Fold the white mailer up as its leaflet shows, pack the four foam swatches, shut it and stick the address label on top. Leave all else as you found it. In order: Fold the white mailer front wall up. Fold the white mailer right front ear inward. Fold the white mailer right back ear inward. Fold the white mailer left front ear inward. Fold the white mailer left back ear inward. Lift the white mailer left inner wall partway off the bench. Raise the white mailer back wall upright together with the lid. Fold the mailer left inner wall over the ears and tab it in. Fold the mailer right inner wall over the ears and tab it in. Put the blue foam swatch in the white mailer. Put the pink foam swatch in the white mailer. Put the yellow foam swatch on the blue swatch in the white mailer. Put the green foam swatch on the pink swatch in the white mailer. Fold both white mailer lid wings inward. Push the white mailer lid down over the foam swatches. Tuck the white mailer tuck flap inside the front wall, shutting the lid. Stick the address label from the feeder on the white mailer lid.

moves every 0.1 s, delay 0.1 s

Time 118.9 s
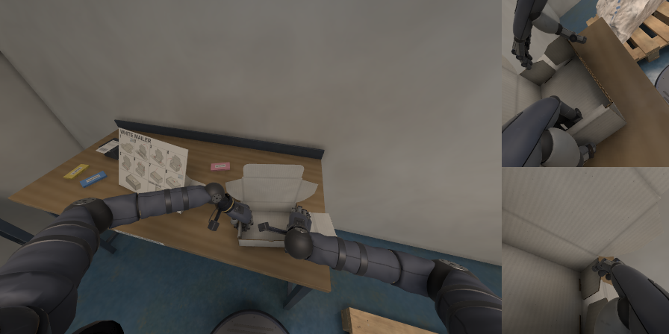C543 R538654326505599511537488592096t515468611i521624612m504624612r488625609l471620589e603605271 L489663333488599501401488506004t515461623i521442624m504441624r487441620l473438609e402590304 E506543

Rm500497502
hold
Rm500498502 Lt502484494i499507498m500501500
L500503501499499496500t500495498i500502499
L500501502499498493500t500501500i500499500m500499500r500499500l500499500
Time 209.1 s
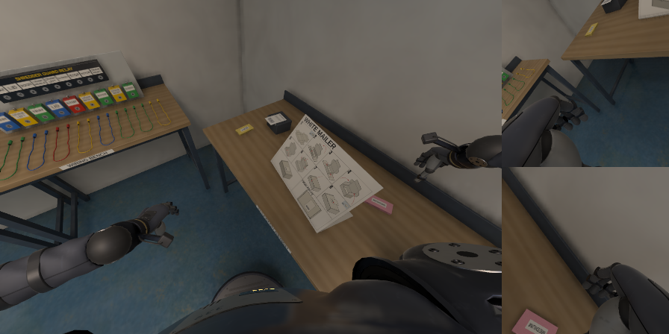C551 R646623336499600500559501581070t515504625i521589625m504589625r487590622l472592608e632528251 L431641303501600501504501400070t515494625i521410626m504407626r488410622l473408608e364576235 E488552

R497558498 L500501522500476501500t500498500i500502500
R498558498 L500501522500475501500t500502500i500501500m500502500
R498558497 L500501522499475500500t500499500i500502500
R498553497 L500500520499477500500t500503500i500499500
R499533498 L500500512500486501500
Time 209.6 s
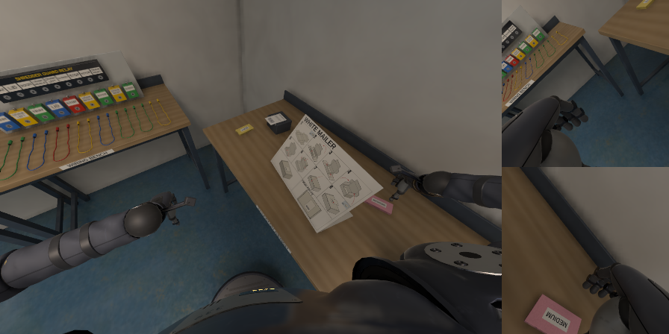C551 R645651335499600499559501581070t515504625i521589625m504589625r487590622l472592608e634543259 L431641313501600500544500410068t515494625i521412626m504410625r488410622l473408608e371586248 E488552

R500511499 L500500504500495501500
hold
hold
hold
R500500501 L500501501
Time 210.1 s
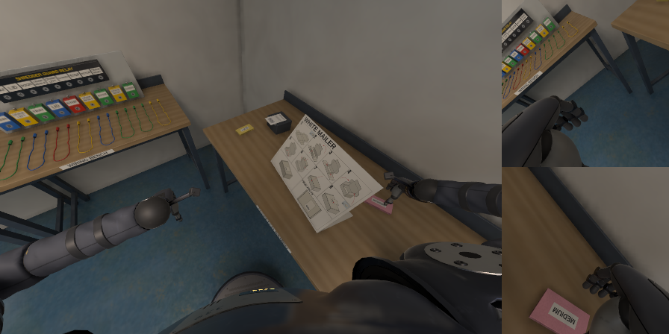C551 R645656335500600500559500581070t515504625i521589625m504589625r487590622l472592608e634548262 L432641315500600500552500414070t515496625i521410626m504410625r488410622l473408608e375590253 E488552

R500500502 L499501501
hold
R500499500
hold
hold
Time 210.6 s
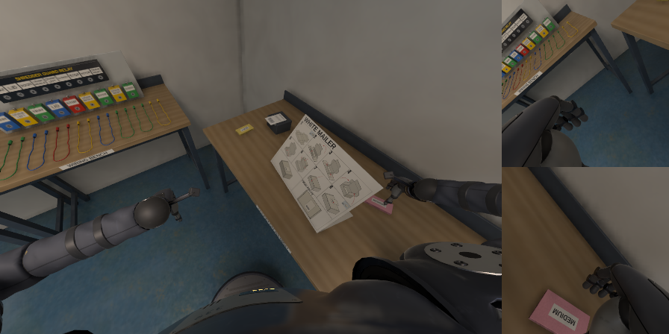C551 R645656335500600500559500581070t515504625i521589625m504589625r487590622l472592608e634548262 L431642316500600500551500414070t515496625i521410626m504410625r488410622l473408608e374590253 E488552

R501519499500500499500r500499500l500499500
R501535498
R500534499501499500500
R501523500
R500517500 L500500500
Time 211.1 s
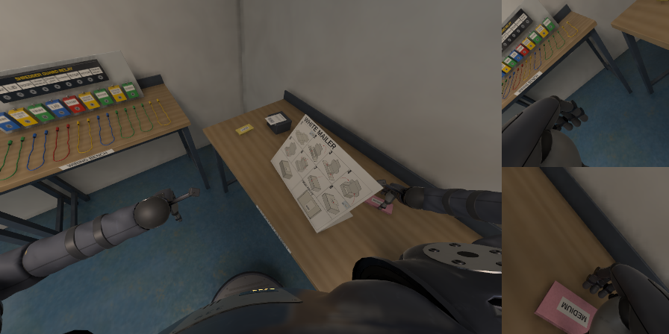C551 R645669335500600501558500581070t515504625i521589625m504589625r487589622l473587610e632557266 L431642315500600500551500414070t515496625i521410626m504410625r488410622l473408608e374590252 E488552

R499515499
R499509499
R500503500
hold
Rt500504500i500495500m500496500r500496500l499499500
Rt500511500i500494500m500489500r500489500l499493500
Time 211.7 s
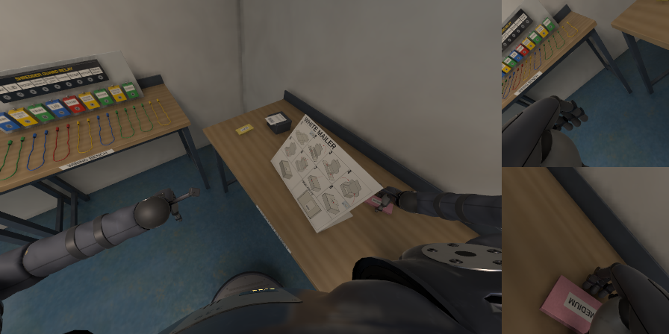C551 R645673335500600501559499581070t515504625i521589625m504589625r487589622l473587610e632560268 L431642316500600500551500414070t515496625i521410626m504410625r488410622l473408608e374590253 E488552

Ri500494500r500495500
Rt500504500i500494500m500495500r500495500l500499499
Rt500499500i500499500r500496500l500500499
Rt501503500i500499501m500499500r500495500l500498499
Rt501508499i500497500m500498499
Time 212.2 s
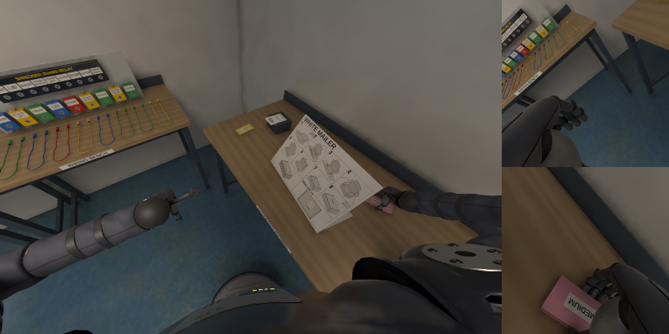C551 R645673335500600501559499581055t515511625i521581625m504580625r487579622l473581610e632560268 L431642316500600500551500414070t515496625i521410626m504410625r488410622l473408608e374590253 E488552

Rt501512499i500495500m500497499
R500497500t500510499
R500484500t500511499i500493500m500495500r500498500l500497500
R500469500i500493499m500494500r500497499
R500461500l500497500
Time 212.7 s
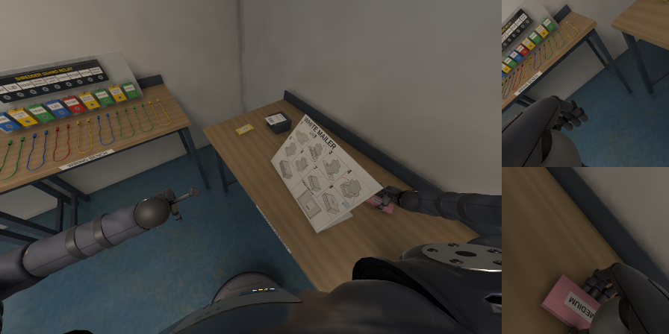C551 R645669335500600501559499581049t516515624i521579626m504579625r487578622l473577609e633555265 L431642315500600500551500414070t515496625i521410626m504410625r488410622l473408608e374590252 E488552

R500463500t499507499i500496499m500497499
R500477500t499505500i500498500m500498500
Rt499503500i500499500m500499500r500500501
Rt500501500i500500501
R500501500
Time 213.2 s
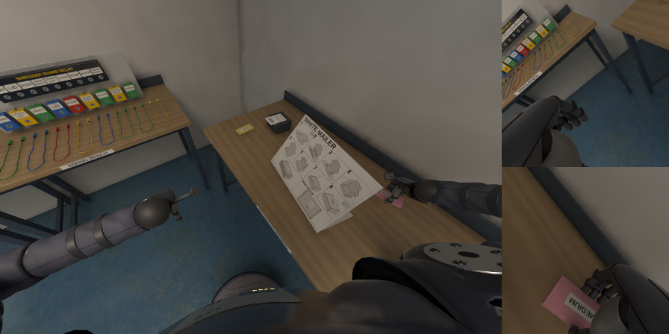C551 R645656335500600501559499581047t515516624i521578625m504577625r487577622l473575609e634548262 L431642316500600500551500414070t515496625i521410626m504410625r488410622l473408608e374590253 E488552

R500496500t499500500m500499500
R501475500r500499500
R502451502i500500499
R502439502t501500500i500501499e499466477
R501439502e497467477
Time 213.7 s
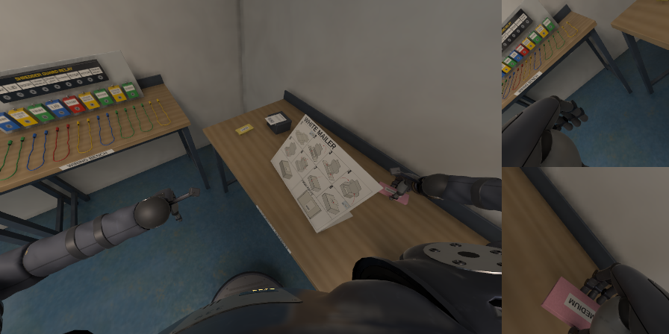C551 R646643335501600501559499581048t514514624i521578625m504577625r487576622l473575609e633538255 L431642315500600500551500414070t515496625i521410626m504410625r488410622l473408608e374590252 E488552

R501440502
R502440503499500500500
R502440503
R501440503
R498440503500499501500
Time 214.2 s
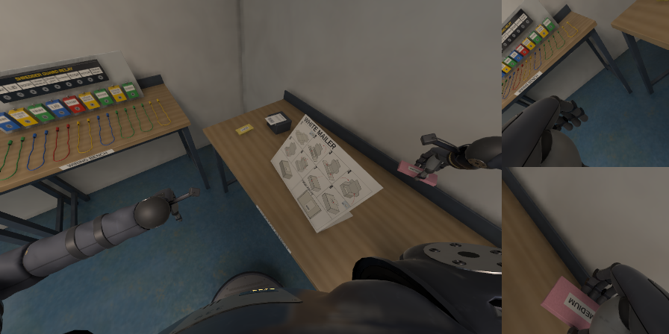C551 R647610337501600500559499581049t515514625i521579625m504577625r487576622l473575609e629520246 L431642316500600500551500414070t515496625i521410626m504410625r488410622l473408608e374590252 E488552

R492443503500497501500
R475455505500490500500
R458470508500484500500
R446485509500481500500
R442494509500479500500
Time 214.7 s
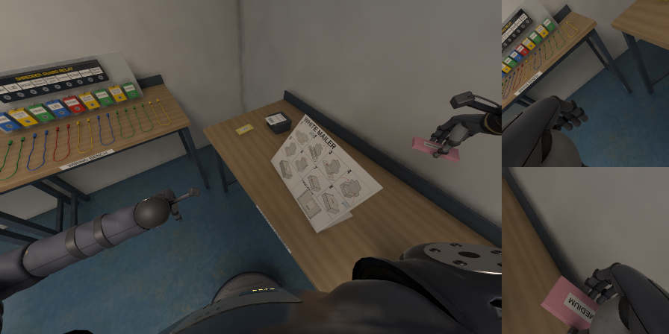C551 R634586340501600500544499590049t515514625i521579625m504577625r487576622l473575609e626514241 L431642316500600500551500414070t515496625i521410626m504410625r488410622l473408608e374590253 E488552

R440498509500478501500
R440499509500478501500
R441499508500479501500
R445498508500480501500
R465499505500487500500
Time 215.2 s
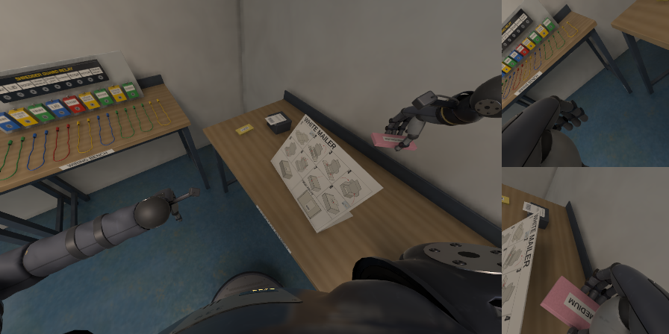C551 R602585345500600500506500600049t516514625i521579625m504577626r487576622l473575609e629520248 L431642316500600500551500414070t515496625i521410626m504410625r488410622l473408608e374590253 E488552

R488500502t499501500
hold
hold
hold
Rt500502500
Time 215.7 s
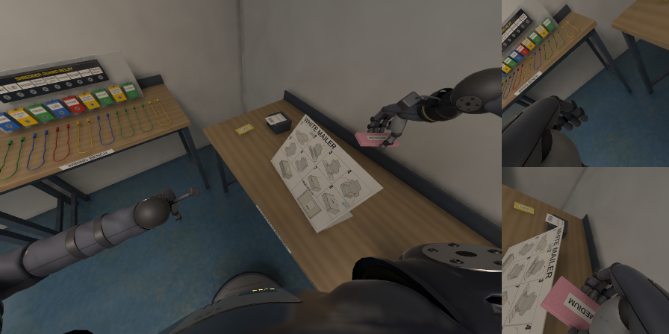C551 R596585346501600500498500600049t515513625i521579625m504577626r487576622l473575609e630521250 L431642316500600500551500414070t515496625i521410626m504410625r488410622l473408608e374590253 E488552

R500500500 B500500505
B500500519
R499500500 B500500538
L498500499 B500500553
R497499501t500501500 B500500559
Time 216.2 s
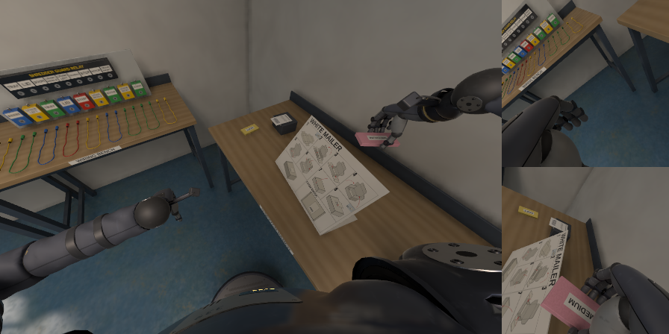C551 R596585346500600501498499600049t515514625i521579625m504577626r487576622l473575609e628521253 L431641316500600500551500414070t515496625i521410626m504410625r488410622l473408608e373590250 E488552

B500500557
B500500548
B500500532
hold
R503501498 L502500501 B505500501
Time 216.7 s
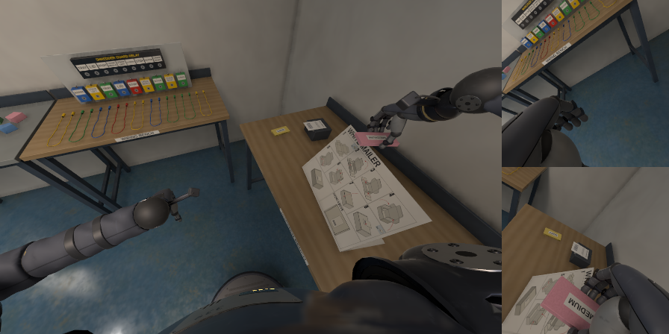C551 R596585346501600500498500600049t515514625i521579625m504577626r487576622l473575609e630521250 L431642315500600500551500414070t515496625i521410626m504410625r488410622l473408608e374590252 E488552

R502501499 L502500501 B514500498
B524500499
R498501505 B533500499
B541500499
B548500500
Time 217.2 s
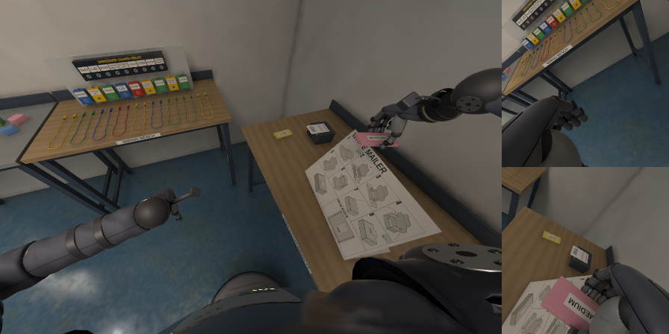C551 R596585346501600501498499600049t515514625i521579625m504577626r487576622l473575609e629521252 L431642316500600500551500414070t515496625i521410626m504410625r488410622l473408608e374590256 E488552

B554500500
B560500500
B565500499
B568500499
B569500500
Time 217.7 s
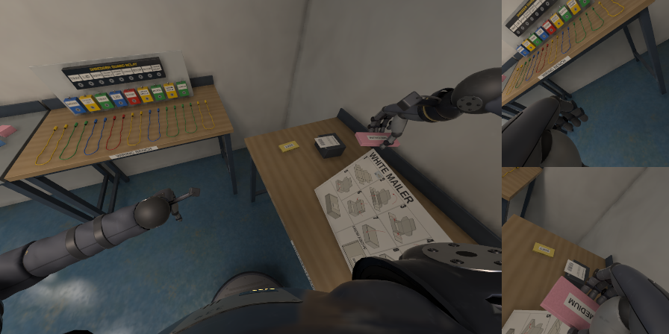C551 R596585346501600501498499600049t515514625i521579625m504577626r487576622l473575609e629521253 L431642316500600500551500414070t515496625i521410626m504410625r488410622l473408608e373590257 E488552

B570500500
B569500500
B567500499
B563500499
B559500499
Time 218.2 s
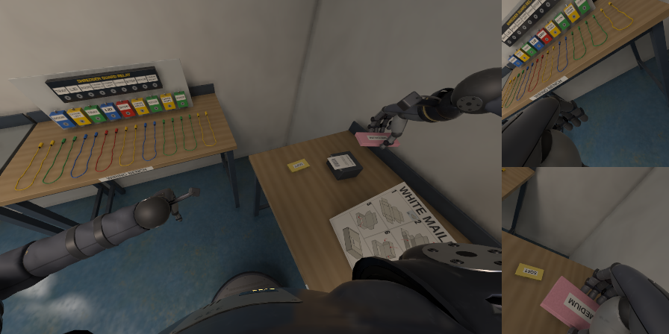C551 R596585346501600500498500600049t515513625i521579625m504577626r487576622l473575609e630521249 L431642316500600500551500414070t515496625i521410626m504410625r488410622l473408608e374590252 E488552

B554500500
B547500500
B539500500
B530500500
B522500500
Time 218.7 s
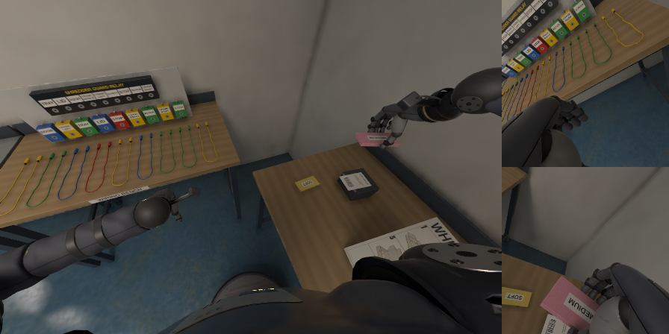C551 R596585346501600500498500600049t515513625i521579625m504577626r487576622l473575609e630521250 L431642315500600500551500414070t515496625i521410626m504410625r488410622l473408608e374590253 E488552

B513500500
B504500498
B500500492
B499500482
B500500471
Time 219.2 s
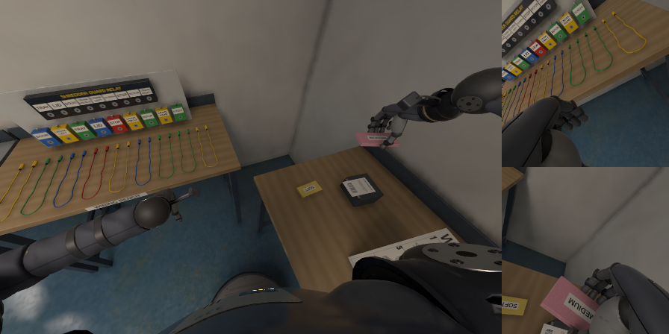C551 R596585346501600500498500600049t515513625i521579625m504577626r487576622l473575609e630521249 L431642315500600500551500414070t515496625i521410626m504410625r488410622l473408608e374590252 E488552

R501501501 L501500501 B500500460
B500500451
R501500499 B500500442
L501499499 B500500435
R501499498 B500500429
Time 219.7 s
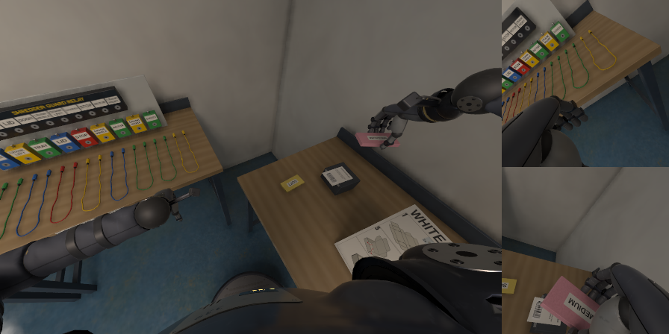C551 R596585345501600500498500600049t515513625i521579625m504577626r487576622l473575609e630521249 L432642315500600500551500414070t515496625i521410626m504410625r488410622l473408608e374590252 E488552

L501500500 B500500425
R501500500 L500500501500501500500 B500500422
B500500420
L500500500 B500500420
B500500421
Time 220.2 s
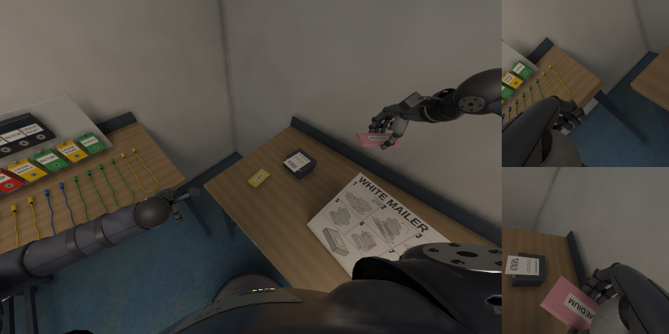C551 R597585345501600500498500600049t515513625i521579625m504577626r487576622l473575609e630521245 L432642316500600500551500414070t515496625i521410626m504410625r488410622l473408608e375590256 E488552

B500500424
B500500428
R499500500 B500500434
B500500440
L499500499 B500500449
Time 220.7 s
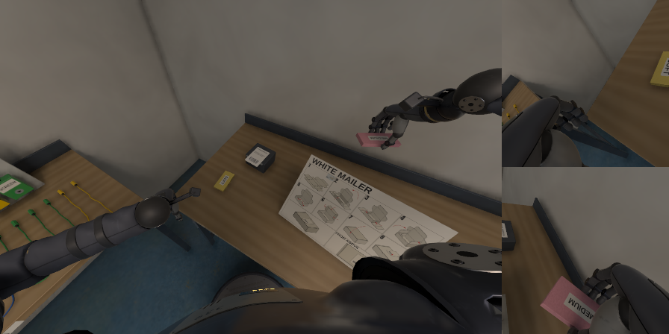C551 R597585345500600500498500600049t515513625i521579625m504577626r487576622l473575609e630521246 L432642316500600500551500414070t515496625i521410626m504410625r488410622l473408608e375590255 E488552

R499500500 B500500458
B500500468
R498499501 B500500478
L499500500500499500500 B500500489
R498500501 L498500499
